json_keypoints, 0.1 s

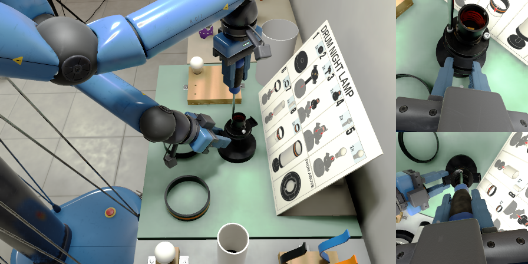R 584 118 1046, 0 2 -100, 79 61 1, 30. L 550 70 881, 61 36 -71, 51 -86 0, 28. Base. Camera 525 -444 1554, -4 62 -78, 100 1 -5
{"right": {"points": [583.9, 116.3, 1166.2, 564.0, 103.3, 1046.0, 603.6, 133.5, 1046.5]}, "left": {"points": [476.6, 26.3, 966.1, 561.9, 49.0, 881.4, 537.8, 90.1, 881.5]}, "base": [0.0, 0.0, 0.000]}

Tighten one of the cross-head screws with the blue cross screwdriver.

{"right": {"points": [582.9, 116.7, 1163.0, 563.9, 115.9, 1042.8, 603.7, 121.4, 1043.2]}, "left": {"points": [477.0, 26.2, 966.0, 555.4, 60.9, 881.3, 545.2, 78.1, 881.4]}, "base": [-0.1, 0.2, 0.000]}
